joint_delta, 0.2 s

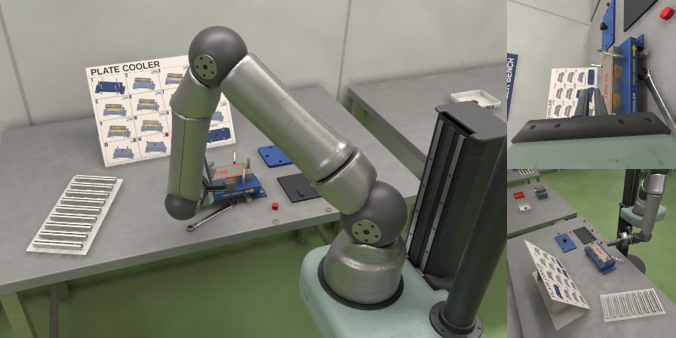R joints 42 46 -1 125 80 -73 63, 224 -455 135, -48 -84 -26, -13 36 -92, 9. Torso joints 572. Camera 461 558 856, -27 -77 -57, -95 32 2

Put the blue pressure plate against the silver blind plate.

R487480495517505531274501
